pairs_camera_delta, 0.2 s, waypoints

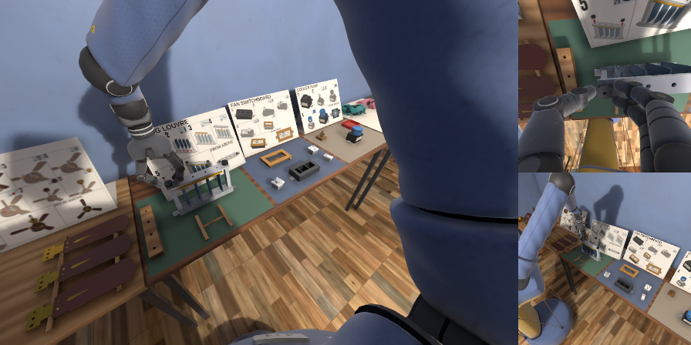R -317 27 596, 1 75 66, 89 -30 34, 28, tips 0 -26 177, 15 24 178, -15 24 178. Base. Camera 589, 0 -75 -66

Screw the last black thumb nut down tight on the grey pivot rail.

position x=+0 y=+1 z=-1 rotation rx=+0.0 ry=-19.9 rz=-17.6 thumb thumb_x=+0 thumb_y=+0 thumb_z=+0 index index_x=+0 index_y=+0 index_z=+0 middle middle_x=+0 middle_y=+0 middle_z=+0 | base forward=+0 left=+0 turn_left=+0.0
